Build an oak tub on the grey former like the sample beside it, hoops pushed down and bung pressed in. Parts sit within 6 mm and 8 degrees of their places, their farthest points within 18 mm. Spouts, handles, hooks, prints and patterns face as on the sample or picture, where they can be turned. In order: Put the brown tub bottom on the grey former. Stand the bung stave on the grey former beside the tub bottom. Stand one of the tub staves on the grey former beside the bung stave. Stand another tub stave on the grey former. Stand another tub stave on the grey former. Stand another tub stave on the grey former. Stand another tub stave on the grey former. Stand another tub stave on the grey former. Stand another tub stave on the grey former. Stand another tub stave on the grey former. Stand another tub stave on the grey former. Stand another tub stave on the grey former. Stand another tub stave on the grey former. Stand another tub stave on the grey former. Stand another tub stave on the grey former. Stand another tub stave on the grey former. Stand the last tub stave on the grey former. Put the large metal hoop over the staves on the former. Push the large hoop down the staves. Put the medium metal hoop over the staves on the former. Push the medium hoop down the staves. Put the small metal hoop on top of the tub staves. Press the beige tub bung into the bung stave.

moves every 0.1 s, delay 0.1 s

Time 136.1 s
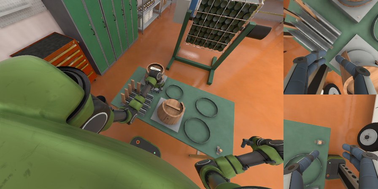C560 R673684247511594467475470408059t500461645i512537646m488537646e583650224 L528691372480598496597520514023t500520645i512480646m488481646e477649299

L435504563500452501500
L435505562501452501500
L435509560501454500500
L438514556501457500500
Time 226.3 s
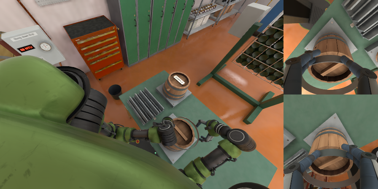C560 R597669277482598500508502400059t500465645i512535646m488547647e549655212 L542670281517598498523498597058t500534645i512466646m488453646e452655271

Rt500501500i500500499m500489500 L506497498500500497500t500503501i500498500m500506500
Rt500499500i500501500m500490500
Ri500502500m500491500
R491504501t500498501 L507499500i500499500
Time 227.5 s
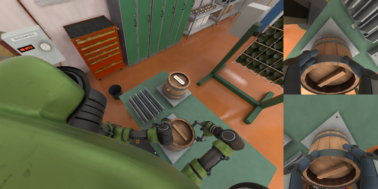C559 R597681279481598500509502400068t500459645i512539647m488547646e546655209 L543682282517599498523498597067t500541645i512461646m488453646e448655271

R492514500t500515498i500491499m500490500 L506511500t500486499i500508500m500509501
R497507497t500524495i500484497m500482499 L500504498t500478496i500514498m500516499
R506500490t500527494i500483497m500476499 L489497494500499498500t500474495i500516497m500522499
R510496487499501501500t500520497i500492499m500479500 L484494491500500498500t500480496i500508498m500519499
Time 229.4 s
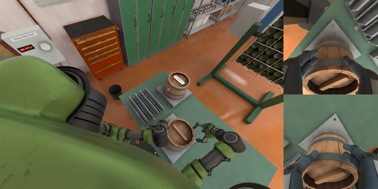C560 R600684276480598500508501400063t500460645i512539647m488539647e546655210 L539684280520598498522498597062t500540645i512461646m488461647e441654272

R519510490500507497500 L497495500
R536519481499514495500 L496490500
R550527475498518494500 L495487500
R561532469498522492500 L496483500
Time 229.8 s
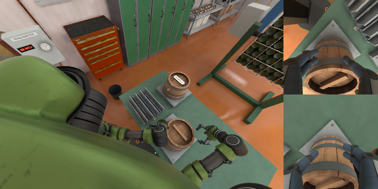C560 R607688272483598501498501400063t500460645i512539647m488539647e546655210 L538682280520598498522498597062t500540645i512461646m488461647e441654272

R566535466498523491500 L498481500
R567536464497523491500 L500481500
R566536465497522491500 L501483499
R558531469497519492500 L502486499
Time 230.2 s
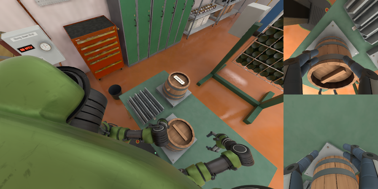C560 R632701261492600502470500405063t500460645i512539647m488539647e550656214 L537676281520598498523498597062t500540645i512461646m488461647e443654272

R547525474497515493500 L502488499
R533518481498511495500 L502490499
R522511487498507496500 L501493499
R511506493 L500495499
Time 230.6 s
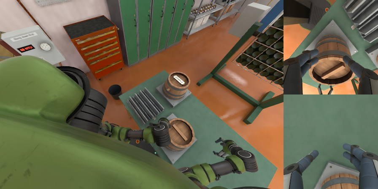C560 R645708254498600500456499410063t500460645i512539647m488539647e555656216 L538672280520598498522498597062t500540645i512461646m488461647e445655271

hold
R501500499
hold
hold
B497499499
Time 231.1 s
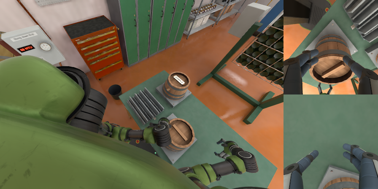C560 R647709253499600499455499411063t500460645i512539647m488539647e555656216 L538672280520598498522498597062t500540645i512461646m488461647e446655271

B489497495
B477495489
B465493484
B455490479
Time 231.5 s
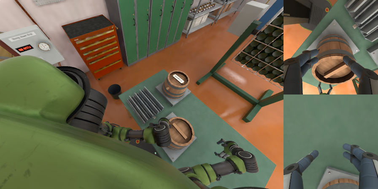C560 R646709251499600499455499410063t500460645i512539647m488539647e554655213 L538672279520598497522498597062t500540645i512461646m488461647e445655269

B447488475
R499500498 B441488473
B437487471
B437487471
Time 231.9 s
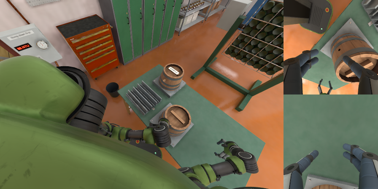C560 R646709252499600500455499410063t500460645i512539647m488539647e555656216 L538671280520598498523498597062t500540645i512461646m488461647e445655272

B439487471
B443488473
B449489476
B457491480
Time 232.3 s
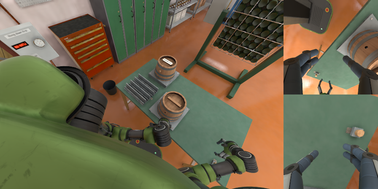C559 R647709253499600500455500410063t500460645i512539647m488539647e555656214 L538671281520598498522498597062t500540645i512461646m488461647e446655270

B467493485
B479495490
B491498495
hold
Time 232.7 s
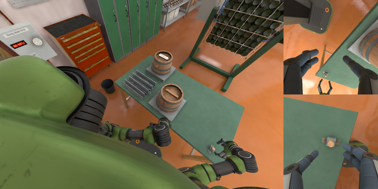C559 R647709254500600500455500410063t500460645i512539647m488539647e556656218 L539671281520598498522497597062t500540645i512461646m488461647e446655274

hold
hold
hold
hold
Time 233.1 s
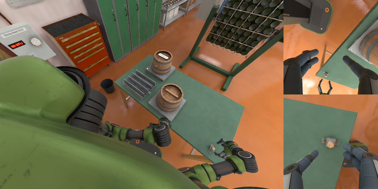C560 R646709252499600499455499410063t500460645i512539647m488539647e555656215 L538672280520598497522498597062t500540645i512461646m488461647e446655270

hold
hold
hold
hold
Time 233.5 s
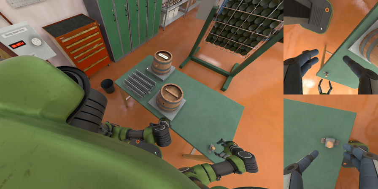C559 R647709253500600500455499410063t500460645i512539647m488539647e555656216 L538672280520598498522498597062t500540645i512461646m488461647e446655272

hold
hold
hold
R499500499 L493498508500498500500
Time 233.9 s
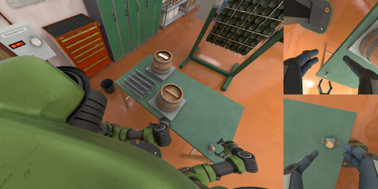C560 R647709253499600499455499410063t500460645i512539647m488539647e555656216 L538672280520598498522498597062t500540645i512461646m488461647e446655271

R499502500 L486497519500495500500
R499503500 L476495536500487500500
R499504500 L467493549500479500500
R499505500 L460491560500472500500
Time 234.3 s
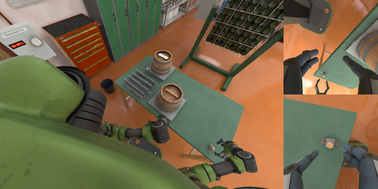C560 R647710253499600499455499410063t500460645i512539647m488539647e555656216 L535671286520598498517498598062t500540645i512461646m488461647e443654271

R499507500 L457490565501469500500
R498507500 L455490568501467500500
R499507500 L454490569501466500500
R499506499 L455489569501466500500
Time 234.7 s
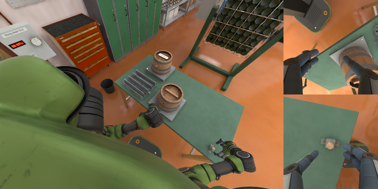C560 R647712253499600499455499410063t500460645i512539647m488539647e556656216 L522668306520598504485499599062t500540645i512461646m488461647e441654265

R499506499 L456490566501467501500
R499505499 L462491558501472501500
R499505500 L468493547501478501500
R499503500 L477495534501486501500
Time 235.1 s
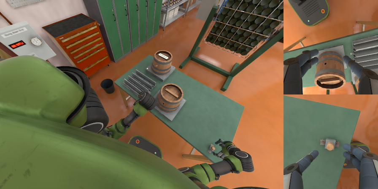C560 R646714253499600500455499410063t500460645i512539647m488539647e555656216 L507664330517598512448499585062t500540645i512461646m488461647e450655263

R499502500 L484496523
L491497513
hold
hold
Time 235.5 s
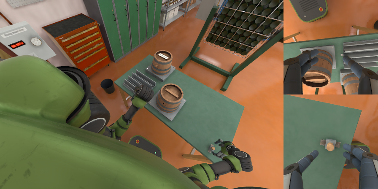C560 R646715253499600499455499410063t500460645i512539647m488539647e555656216 L502663338515598513440498580062t500540645i512461646m488461647e452655265

hold
L499500499
hold
R500503500t500508500i500492500m500492500
R501508500t500512500i500488500m500488500
R501513500t500512500i500488500m500488500
